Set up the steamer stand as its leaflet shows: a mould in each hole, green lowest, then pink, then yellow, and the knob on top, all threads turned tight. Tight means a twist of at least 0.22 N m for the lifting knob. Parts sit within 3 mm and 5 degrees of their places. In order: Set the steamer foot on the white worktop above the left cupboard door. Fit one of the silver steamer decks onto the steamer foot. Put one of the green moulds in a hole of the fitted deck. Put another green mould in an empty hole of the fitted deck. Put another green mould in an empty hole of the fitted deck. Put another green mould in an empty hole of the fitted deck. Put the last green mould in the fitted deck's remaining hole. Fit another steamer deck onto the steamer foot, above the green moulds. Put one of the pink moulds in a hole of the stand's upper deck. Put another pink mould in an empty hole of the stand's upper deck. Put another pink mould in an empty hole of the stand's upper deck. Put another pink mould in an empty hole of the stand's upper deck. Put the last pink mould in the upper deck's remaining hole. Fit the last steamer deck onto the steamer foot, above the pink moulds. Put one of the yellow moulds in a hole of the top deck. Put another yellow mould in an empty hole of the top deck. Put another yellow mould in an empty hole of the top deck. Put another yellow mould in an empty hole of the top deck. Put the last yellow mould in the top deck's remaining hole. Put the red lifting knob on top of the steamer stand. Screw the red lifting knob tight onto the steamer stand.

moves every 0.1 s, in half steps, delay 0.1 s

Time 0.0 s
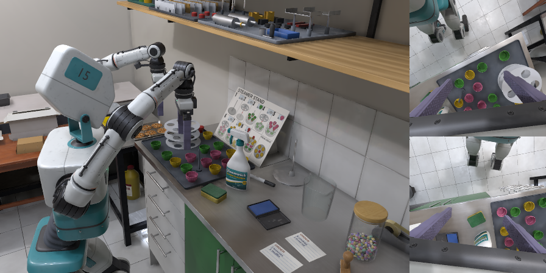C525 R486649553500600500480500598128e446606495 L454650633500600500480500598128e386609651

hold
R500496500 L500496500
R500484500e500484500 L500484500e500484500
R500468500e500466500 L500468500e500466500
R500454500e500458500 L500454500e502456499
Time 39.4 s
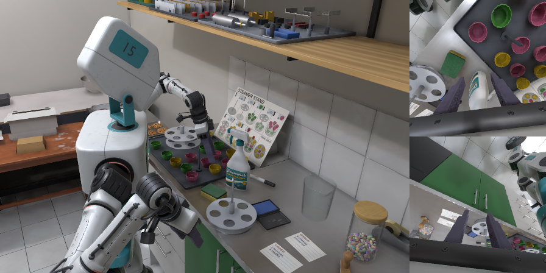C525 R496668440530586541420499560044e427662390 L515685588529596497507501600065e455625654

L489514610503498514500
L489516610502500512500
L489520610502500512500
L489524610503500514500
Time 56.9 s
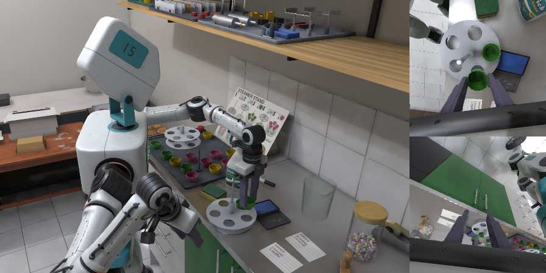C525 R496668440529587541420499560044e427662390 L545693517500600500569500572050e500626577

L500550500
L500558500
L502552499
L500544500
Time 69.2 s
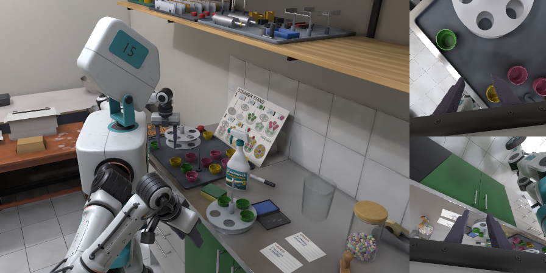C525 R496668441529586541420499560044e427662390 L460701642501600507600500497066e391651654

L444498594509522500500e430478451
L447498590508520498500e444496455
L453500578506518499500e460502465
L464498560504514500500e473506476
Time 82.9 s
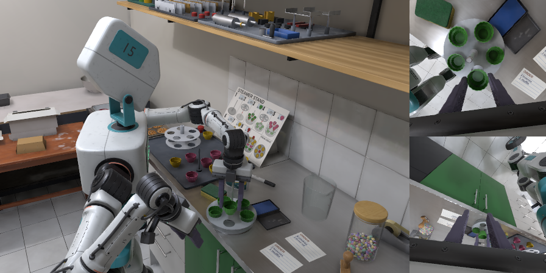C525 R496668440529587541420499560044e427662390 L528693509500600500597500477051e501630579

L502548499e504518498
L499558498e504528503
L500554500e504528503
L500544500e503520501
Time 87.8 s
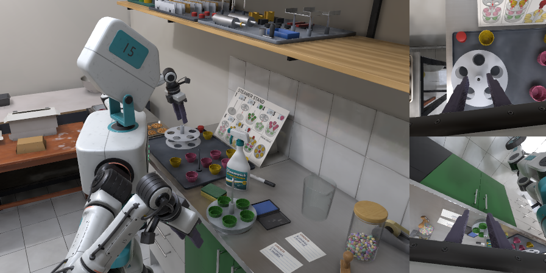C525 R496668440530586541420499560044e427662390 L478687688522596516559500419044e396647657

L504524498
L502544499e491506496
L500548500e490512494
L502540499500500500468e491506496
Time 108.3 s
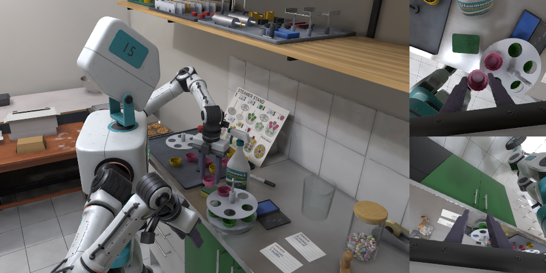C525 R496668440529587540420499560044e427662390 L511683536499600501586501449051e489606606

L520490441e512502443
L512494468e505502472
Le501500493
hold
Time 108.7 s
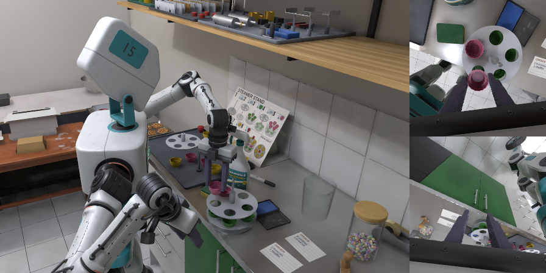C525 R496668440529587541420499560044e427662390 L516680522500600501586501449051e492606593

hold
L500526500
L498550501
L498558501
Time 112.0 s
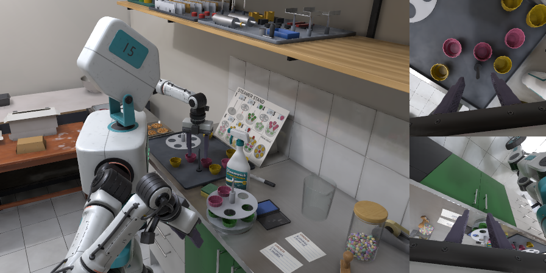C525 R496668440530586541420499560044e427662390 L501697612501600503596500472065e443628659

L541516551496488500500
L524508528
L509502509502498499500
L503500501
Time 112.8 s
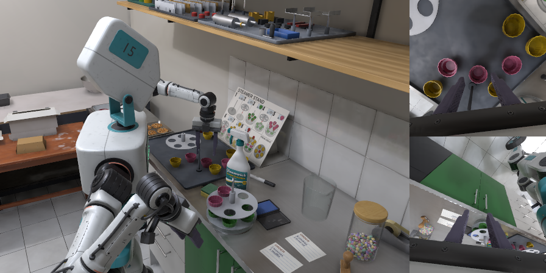C525 R496668440530587541420499560044e427662390 L509701623500600500598500481065e443630659

L503550501
L502544499499500498481
L500526500
L500510500
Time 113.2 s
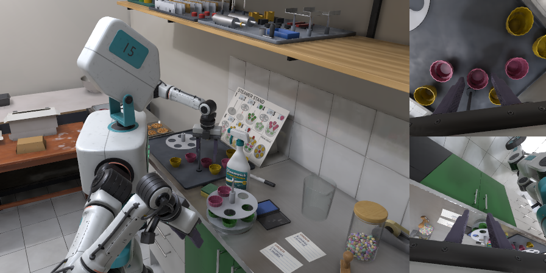C525 R496668440529587541420499560044e427662390 L510711623500600500598500481065e445632659

hold
hold
L500502500500500500491
hold
hold
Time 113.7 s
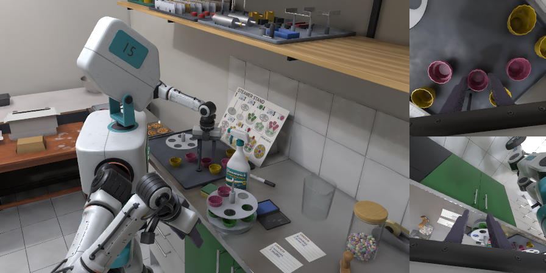C525 R496668440530586541420499560044e427662390 L509712623500600500598500481051e445633659

L500502500500500500504
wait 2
L500470500
L500434500
L500410500e494472497
L500398500
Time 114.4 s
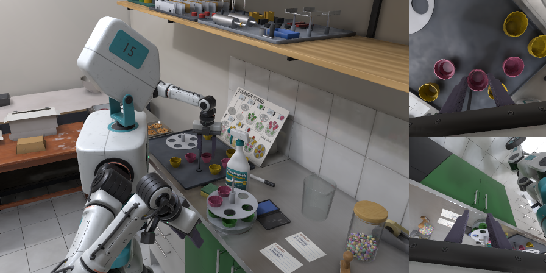C525 R496668441529587541420499560044e427662390 L509702623500600500598500481051e444632659

L500394500
L499396494
L495408471
L491424446e522456481
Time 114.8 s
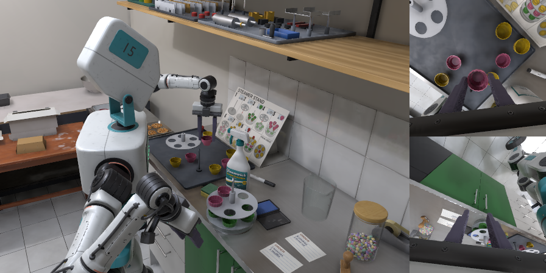C525 R496668441530587541420499560044e427662390 L509679622501600500598500481051e444625658

L490452419501498502500e530452475
L492478402e539458472
L497496394498496501500e546464468
L501508393e551464461
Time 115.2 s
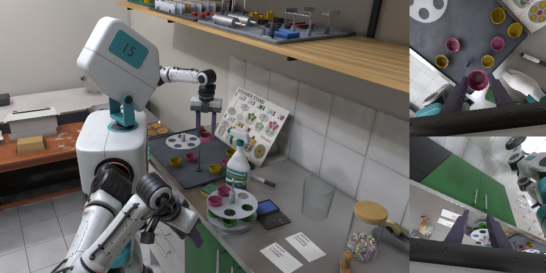C525 R496668440529587541420499560044e427662390 L507670603500600501598500483051e450615652

L501512393497496499500e553466455
L501512393497494499500e556468449
L503512392497494499500e557468442
L503512392497496499500e558470435
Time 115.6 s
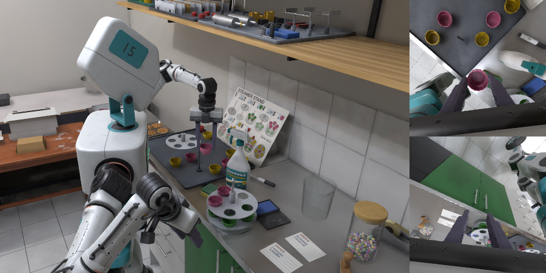C525 R496668440530587540420499560044e427662390 L507673580500600501599500486051e462607642

L503510392497496499500e557474428
L503512392497494499500e554478423
L504512393e551482418
L504512393498496501500e546486413
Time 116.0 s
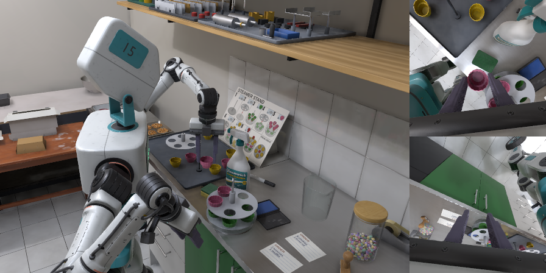C525 R496668440529587540420499560044e427662390 L508675556500600501600500490051e475601626

L503512392497494499500e542490409
L503510392497494499500e535494410
L501510393497496499500e531498406
L504510393497496499500e525502404
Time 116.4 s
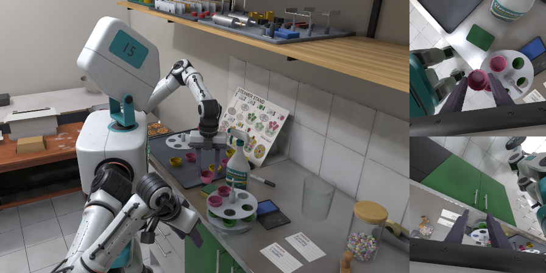C525 R496668440529587540420499560044e427662390 L508677533499600501600501494051e484598605

L511510394497496499500e520508403
L522510402497496499500e517518406
L554510432499496498500e517528427
L583508464499496498500e520534448
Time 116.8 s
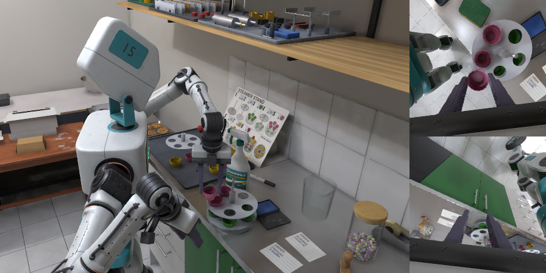C525 R496668440529587540420499560044e427662390 L511680511499600501600501497051e489600583

L585506493e516532471
L570504507e511524487
L539500509
L514500504
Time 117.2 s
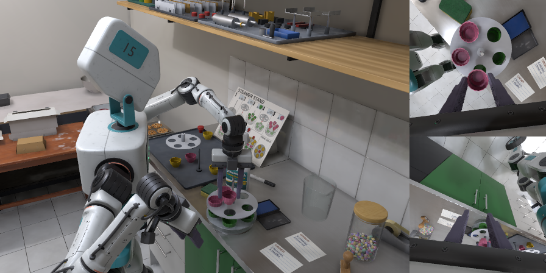C525 R496668440529587541420499560044e427662390 L528681509499600500600501499051e493607575

hold
hold
L500524500
L500548500
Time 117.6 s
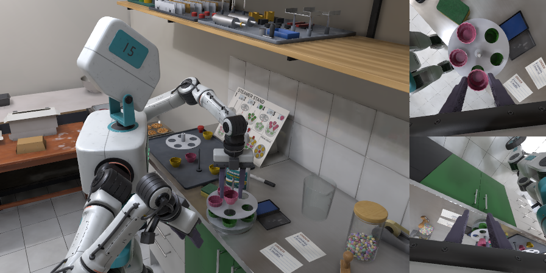C525 R496668440530587541420499560044e427662390 L528681509500600500600500498051e493607575

L500556500
L502552499e509520500
L500544500e506514499
L500534500500500500514e504512500
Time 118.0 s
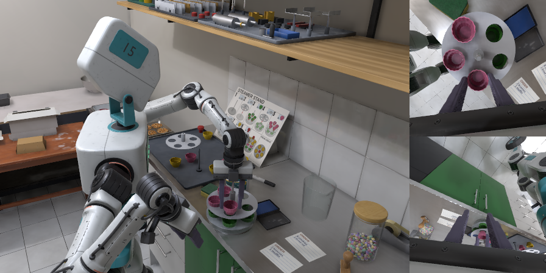C525 R496668440529587541420499560044e427662390 L528693509500600500600500498051e495612575

L500520500e503506501
hold
hold
hold
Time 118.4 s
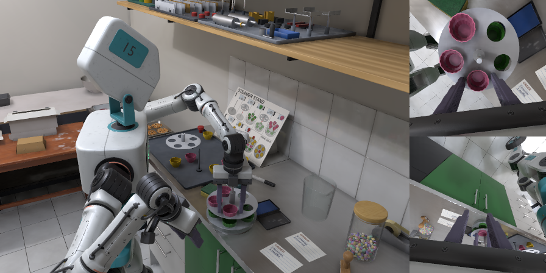C525 R496668440530587541420499560044e427662390 L528697509500600500600500498065e496613575

hold
L494468501
L482438505
L454436516500504500500
L429448532500510500500e475448550
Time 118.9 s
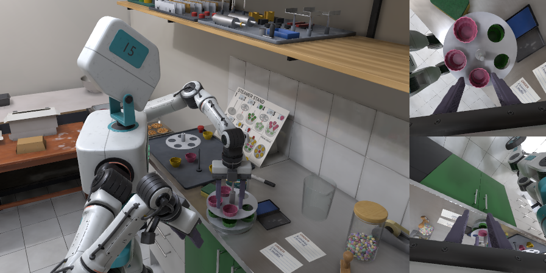C525 R496668440529587541420499560044e427662390 L527690509500600500600500499065e495610576

L430458556500516500500e473452572
L444468578498520501500e476468590
L466480593497522504500e480488602
L486490603497524504500e479504605
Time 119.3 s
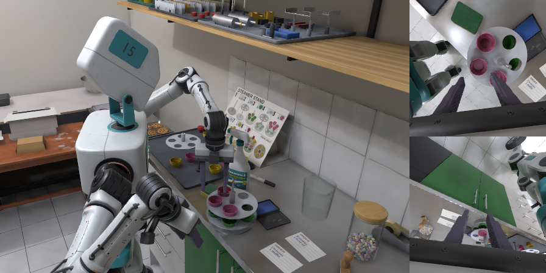C525 R496668440530586541420499560044e427662390 L513680521501600499599499488065e489600592

L495494608499524503500e474512603
L496496607499524503500e469518599
L496496607499526503500e466522596
L496496607499526503500e459526593
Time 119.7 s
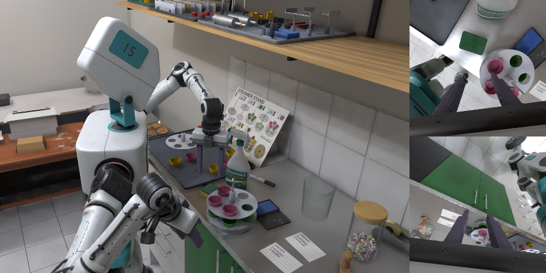C525 R496668440529586541420499560044e427662390 L511678544500600497595499470065e483602615

L498494606499524503500e453526585
L496494607499524503500e450532580
L496494607499524503500e446532573
L498496606499524503500e444530565
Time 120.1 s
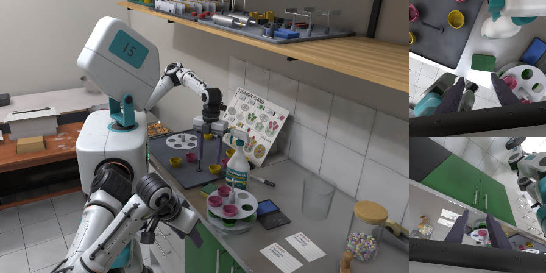C525 R496668440530586541420499560044e427662390 L510677567497600495588500452065e473609635

L498496606498526501500
L498494606498526501500
L498496606499524503500
L503500606501522502500e455526531
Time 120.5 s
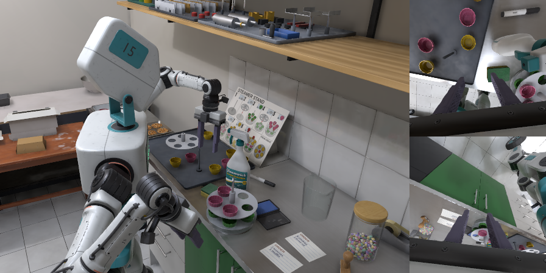C525 R496668440530586541420499560044e427662390 L509676590495600493577499436065e460617649

L516514601503518501500e467522523
L531530590502512499500e484520513
L550550571505502497500e506520503
L565564549507494496500e528520494
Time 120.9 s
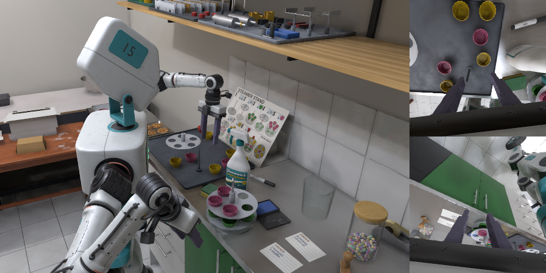C525 R496668440530586541420499560044e427662390 L512679612494600493567499426065e453623654

L573574529508488493500e536512487
L574576519507486492500
L564564513507486492500
L550548509506488494500
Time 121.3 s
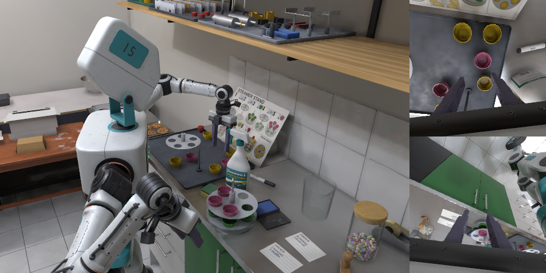C525 R496668440530586541420499560044e427662390 L527694621497600497572500431065e460626652

L530526504
hold
hold
hold
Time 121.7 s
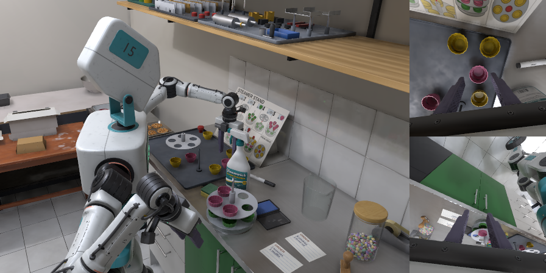C525 R496668440529587541420499560044e427662390 L534701622499600500576501435065e465628650

L503524496
L503548496
L501554497
L499544498500500500481
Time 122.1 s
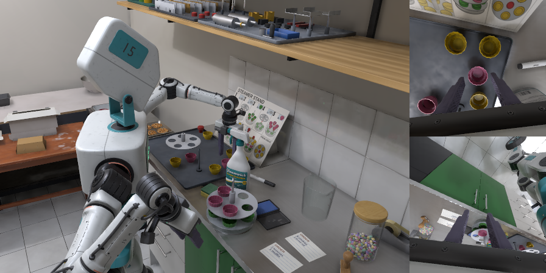C525 R496668440529587541420499560044e427662390 L534706621499600500576501435065e465630650

L500526500
L502510499
hold
hold
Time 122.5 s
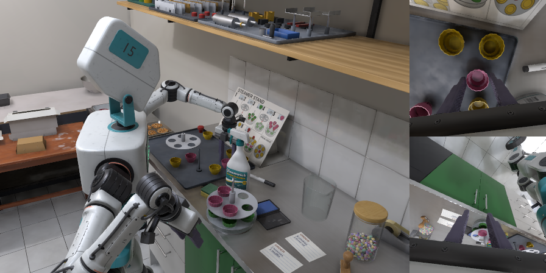C525 R496668440529587541420499560044e427662390 L534712621499600500576501435054e466633650

hold
hold
L500500500499500498492
hold
L500500500500500500504
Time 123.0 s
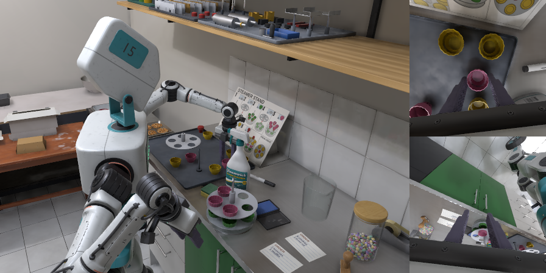C525 R496668440529587541420499560044e427662390 L534712621500600500576500435051e466633650

hold
hold
L495468498500502500500e494484501
L488432495502508499500e486470503
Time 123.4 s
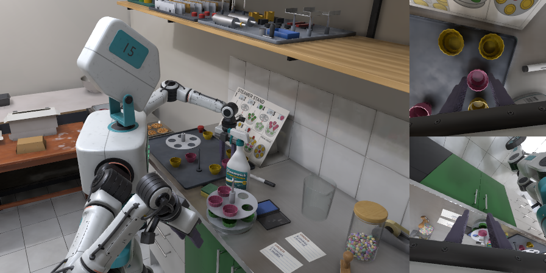C525 R496668440529587541420499560044e427662390 L534712621500600500576500435051e466633650

L470414487504520498500e473466508
L451414477504530498500
L444414471503536496500
L442414465503536496500
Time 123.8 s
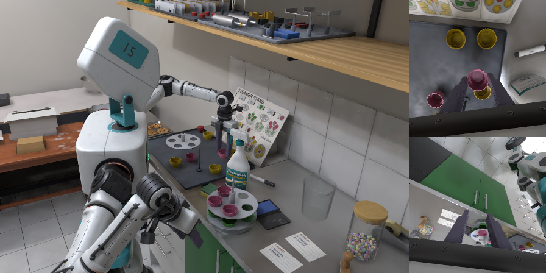C525 R496668440529587541420499560044e428663390 L528695618502600502566500425051e460626652

L446420450502530499500
L454432432499522503500
L466452412498512508500e529460473
L479470395494502510500e549456460
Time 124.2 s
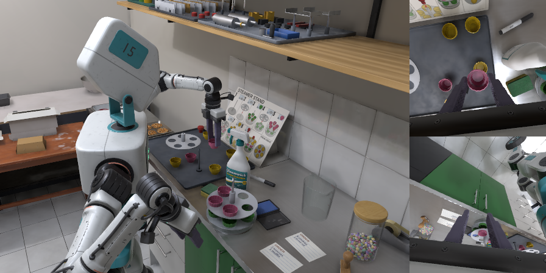C525 R496668440530587541420499560044e428662390 L516678608505600502547500412051e455622653

L492486388494494510500e560464451
L502496387494488510500e567472443
L517502388493490508500e569476435
L530504392494494506500e568482429
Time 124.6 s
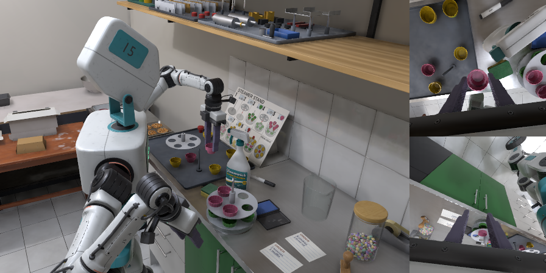C525 R496668440529587540420499560044e427662390 L514674584498600500550501413051e468613642

L543510399e567488423
L555514404499500498500e563494418
L562514409500502496500e559500411
L568516411502502495500e552504408
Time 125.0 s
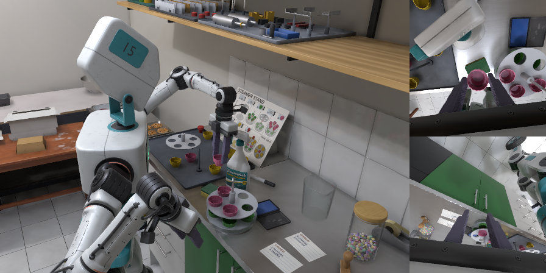C525 R496668440530587540420499560044e427662390 L522676562494600498552501415051e483610624

L569516413501504493500e549510405
L568516415501504493500e540514406
L559514429501504493500e529514416
L546512446502504495500
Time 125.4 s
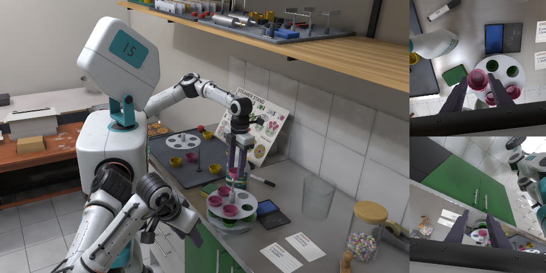C525 R496668440530587540420499560044e427662390 L537679542497600499550501414051e493612603

L526506472
L510502493
hold
hold
